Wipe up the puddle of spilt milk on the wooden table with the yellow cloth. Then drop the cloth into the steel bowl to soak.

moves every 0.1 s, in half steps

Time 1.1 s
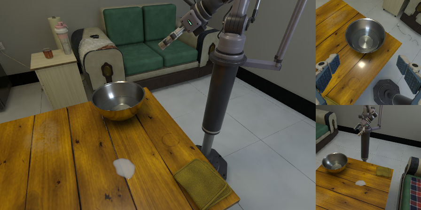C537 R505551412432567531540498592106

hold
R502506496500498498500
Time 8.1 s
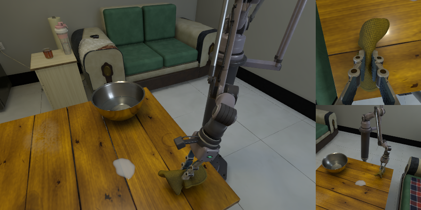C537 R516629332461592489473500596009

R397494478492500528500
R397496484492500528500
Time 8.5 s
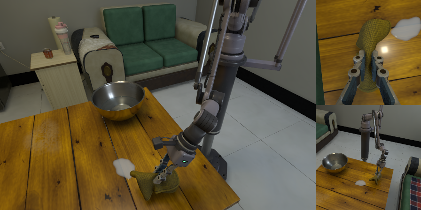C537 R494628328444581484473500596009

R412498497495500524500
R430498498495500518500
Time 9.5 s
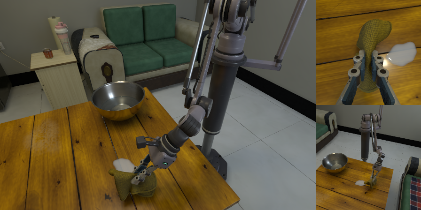C537 R480628328434573482473500596009

hold
R497510510500504500500
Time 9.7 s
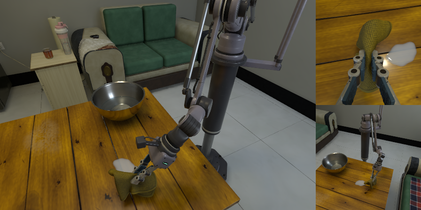C537 R480628328434573482473500596009

R495524522500506500500
R492544540500510500500
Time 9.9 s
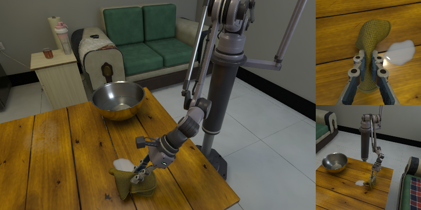C537 R479632331434573483476500597009

R491556554500516500500
R489554547500514500500
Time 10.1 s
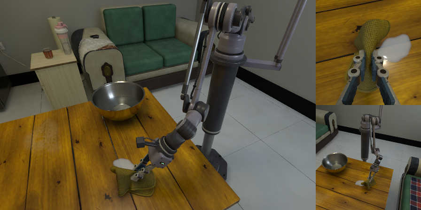C537 R478638337433573487482500598009

R486544535502510500500
R485536523502508500500
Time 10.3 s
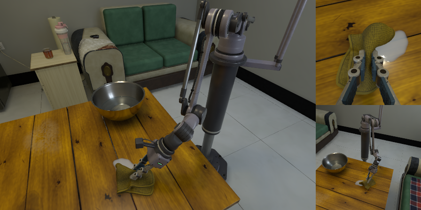C537 R477642340432573489484500599009

R485528519500506498500
R478516525500506498500
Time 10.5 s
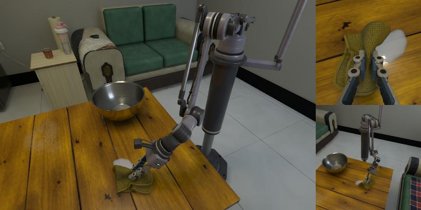C537 R475644341432573490486501599009

R468512534502510498500
R460512540502512500500
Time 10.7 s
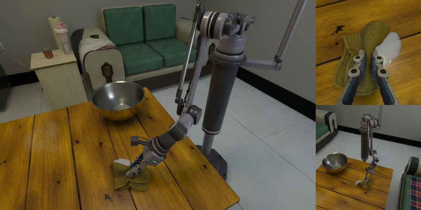C537 R472644345432573492489501599009

R455512541502512500500
R453512543502512498500
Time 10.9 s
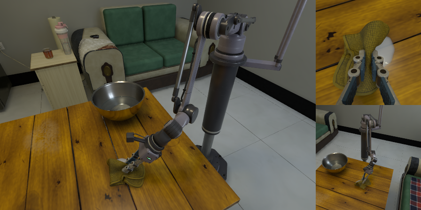C537 R468644348432573494493501600009

R453512543502512498500
R455510545504512498500
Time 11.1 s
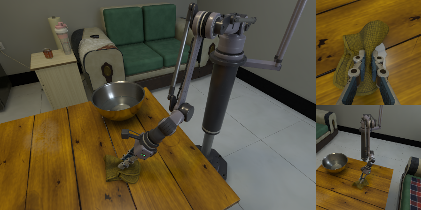C537 R463644352432573496496502600009

R455510545504512500500
R459512548502514500500
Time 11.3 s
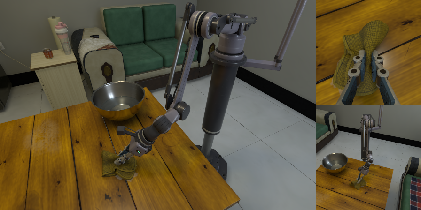C537 R459644357431573499500501600009

R465512548502512500500
R481510541504508498500
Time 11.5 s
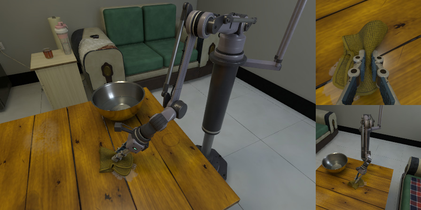C537 R457644361431573501503502600009

R504510526
R532512502504500498500
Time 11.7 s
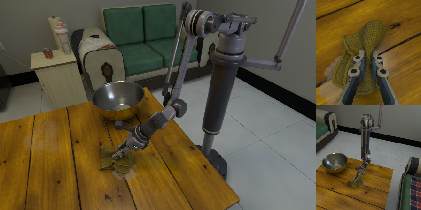C537 R458644362431572502503501600009

R553512477502492498500
R565510454500486496500
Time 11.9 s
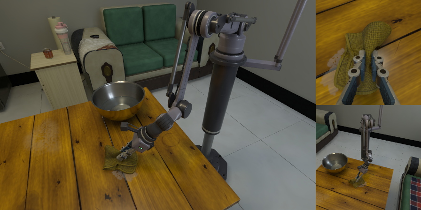C537 R463644360430571500500500600009

R564510440500484494500
R556512431500484494500
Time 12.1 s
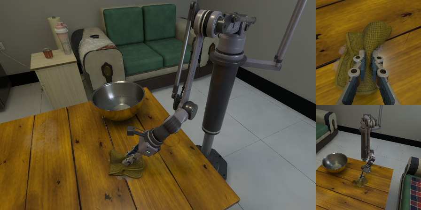C537 R469644354431572497495499600009

R550512429500484496500
R534510432498486496500
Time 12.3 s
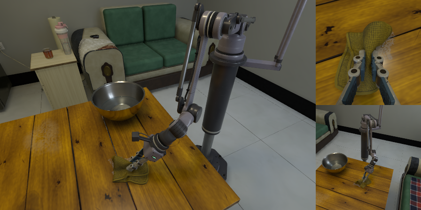C537 R472644349431572495491499600009

R512510441498490496500
R480512469498498496500
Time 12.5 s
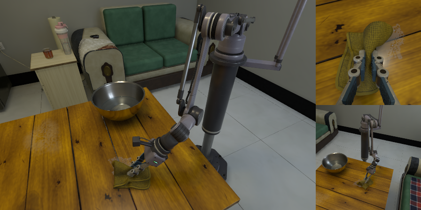C537 R473644343431572493488499599009

R454512497498504498500
R436510526498510498500
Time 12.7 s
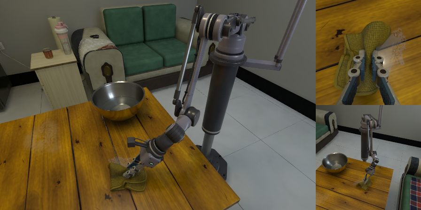C537 R469644343432573493490501600009

R431510548500514500500
R438512560502514500500
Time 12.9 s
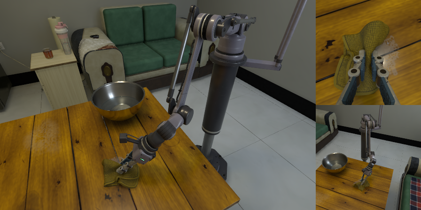C537 R464644347432573495494501600009

R446510569504516500500
R457510574504516500500
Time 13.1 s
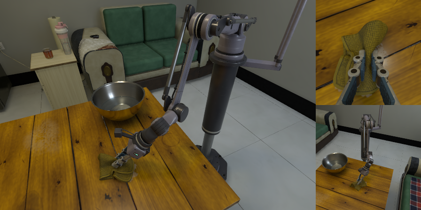C537 R457644355431573499500501600009

R472510572502514498500
R487500553502510498500
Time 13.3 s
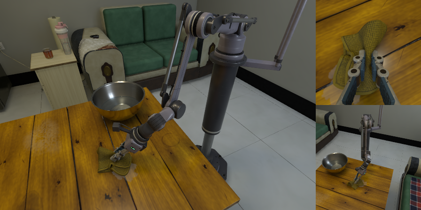C537 R455644361432573501503502600009

R496484530504506498500
R499452512
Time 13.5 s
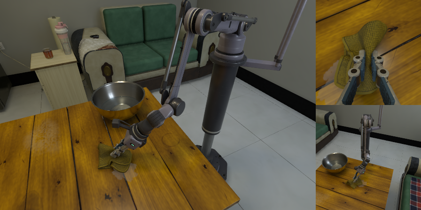C537 R455641364432573503505500600009

R500418504
R500400502
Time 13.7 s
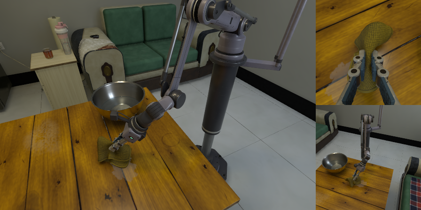C537 R455631364432574504505500600009

R500394504
R501394518
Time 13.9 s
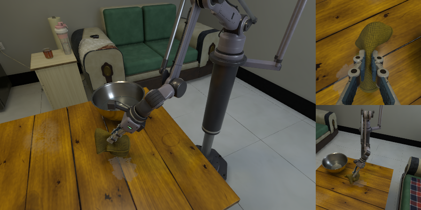C537 R455620365432574504505500600009

R502400536500504502500
R502416562500514502500
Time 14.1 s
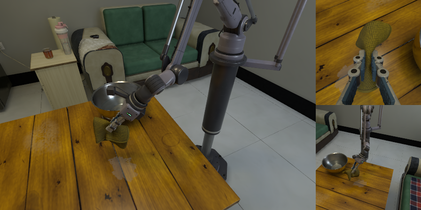C537 R456610370432573505507500600009

R503434584500524500500
R502454600500530500500
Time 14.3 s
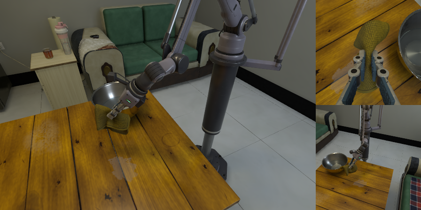C537 R456603380433574511517500599009

R504470604500530500500
R506480605500526500500
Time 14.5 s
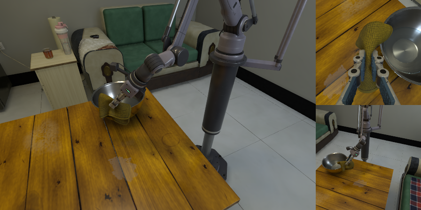C537 R456600391435574518527501596009

R504484596500524500500
R504488574502518500500
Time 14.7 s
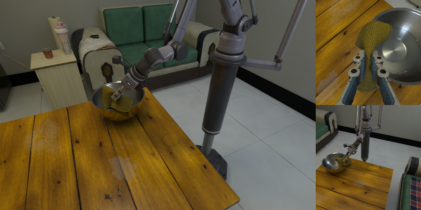C537 R457599401437574523535501594009

R501492546502512498500
R501496520
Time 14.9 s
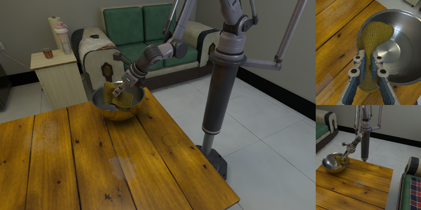C537 R457598405438574525538500593009

R502498506500504500500
R500500500
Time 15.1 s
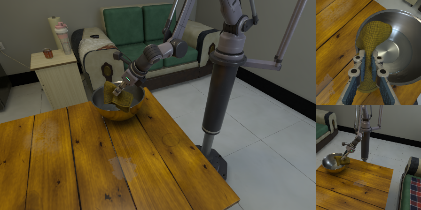C537 R457598405438574526538500592009

hold
hold
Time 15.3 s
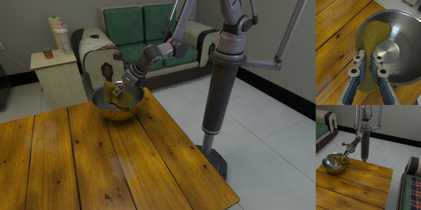C537 R457598405438574526538500592009

hold
hold
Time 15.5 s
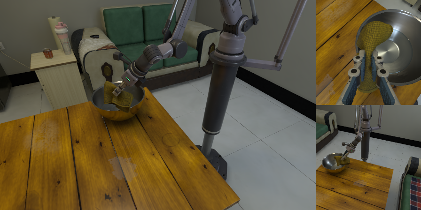C537 R457598405438574526538500592009

hold
hold
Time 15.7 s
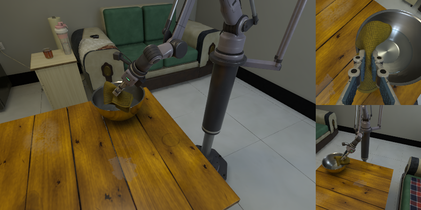C537 R457598405438574526538500592009

R497500512500506500500
R492502526500510500500
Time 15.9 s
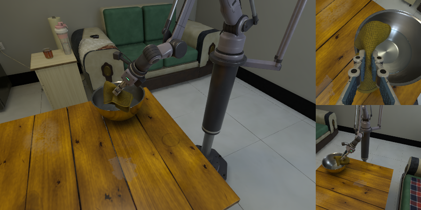C537 R456598407438574527541500591009

R485504545500518500500
R480506563500528500500
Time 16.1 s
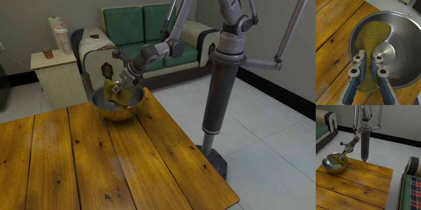C537 R454599412441574532547500588009

R478514569500532498500
R480524567500532498500
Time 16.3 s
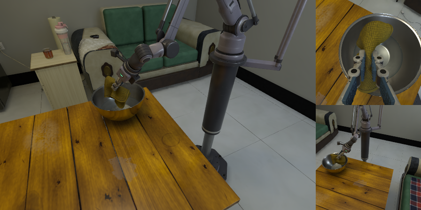C537 R452601420445575538557500582009

R482536559500528500500
R485546549500518500500
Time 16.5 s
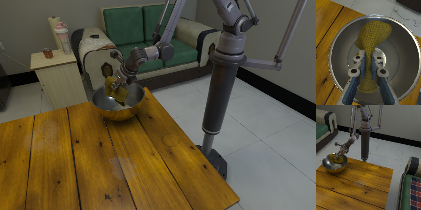C537 R450605426449574543565500576009

R490556537500510500500
R492564526
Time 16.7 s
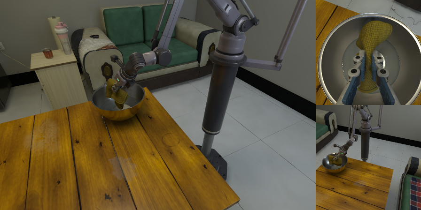C537 R449611430450574544566500575009

R495566516
R497564512
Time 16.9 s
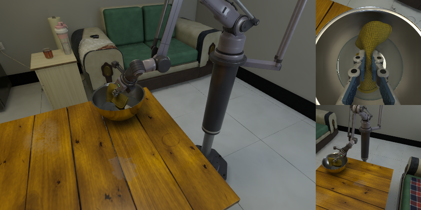C537 R448618431450574544566500575009

R500550506500500500500
R500532504
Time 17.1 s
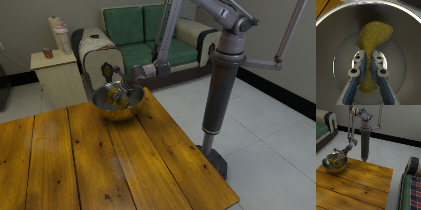C537 R448623432449574544566500575009

R500514502
hold
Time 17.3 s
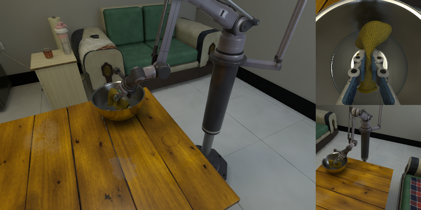C537 R448625432450574544566500575009

hold
hold
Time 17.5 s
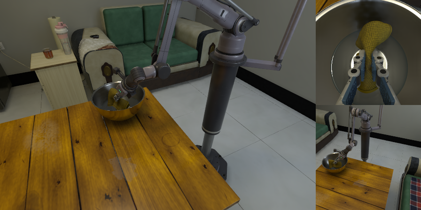C537 R448624432450574544566500575009

hold
R500502500500500500531
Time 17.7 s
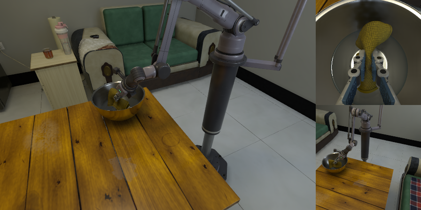C537 R448624432450574544566500575009

R500502500500500500540
R500498500500500500540
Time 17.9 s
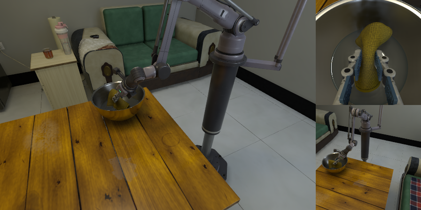C537 R448625432450574544566500575037

R500492498500500500540
R500478498500500500524
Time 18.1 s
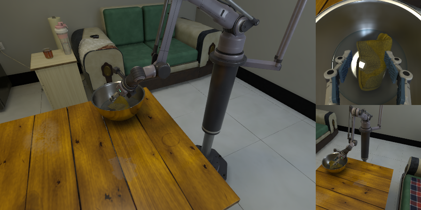C537 R448623432450574544566500575070

R500462500500500500513
R500440500
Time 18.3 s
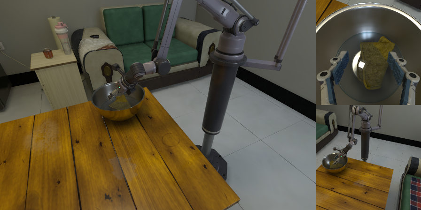C537 R448618432450574544566500575078

R498418500500500500506
R498406500
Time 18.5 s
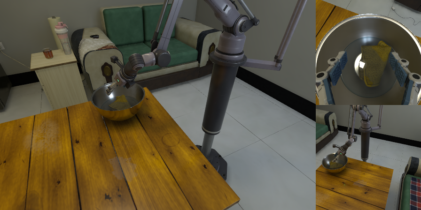C537 R448609432450575544566500575083

R500400502500500500505
R500406502
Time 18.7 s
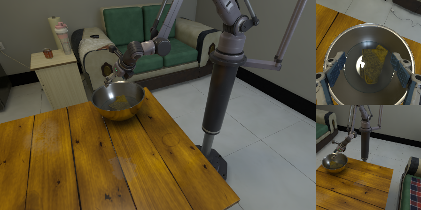C537 R448601432450575544566500575088

R500418500
R498442500
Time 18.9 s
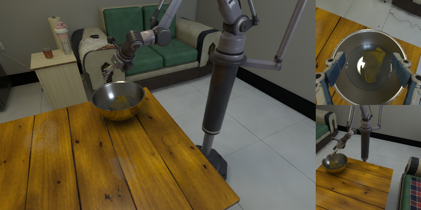C537 R448590432450575544566500575088

R498464500
R498482500
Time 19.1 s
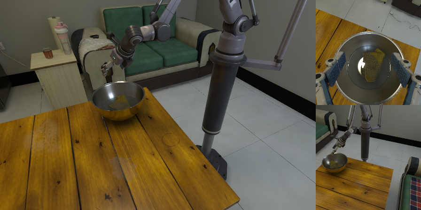C537 R448587432450575544566500575088

R500494500502500500503
hold
